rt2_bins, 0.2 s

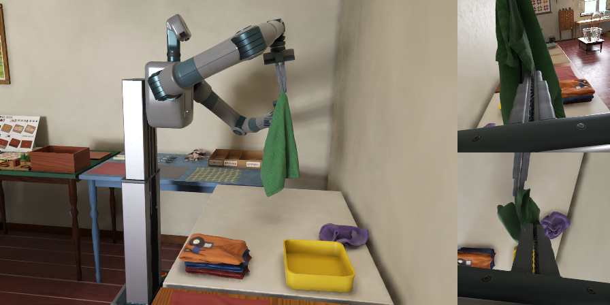R 564 -92 1372, 18 0 -98, 98 0 18, 4. L 547 -50 1191, 0 -100 -9, -100 0 0, 3. Base. Camera 529 -1790 1472, -11 97 -22, 99 12 2

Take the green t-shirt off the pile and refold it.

0 128 127 127 129 130 128 253 129 136 129 139 128 128 246 128 128 128
